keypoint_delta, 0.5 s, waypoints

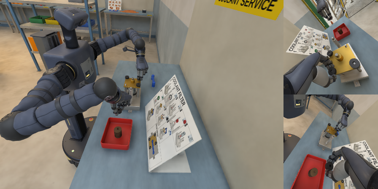R -78 454 449, 0 100 0, 32 0 95, 22, tips 15 27 124, 24 64 126, 6 64 125, -10 43 56, -22 42 51. L 13 499 820, 1 100 0, -19 0 98, 22, tips 16 -28 124, 24 -65 125, 6 -65 125, -10 -43 56, -22 -42 51. Base. Camera 1497, 4 62 78, 100 -6 0

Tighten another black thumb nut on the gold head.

R500500500504500514495500486t501518495i498489497m500493497r500500500l501500500 L503500501521501479473500519t496485496i499508497m500508497r500501500l501500500 B500500500
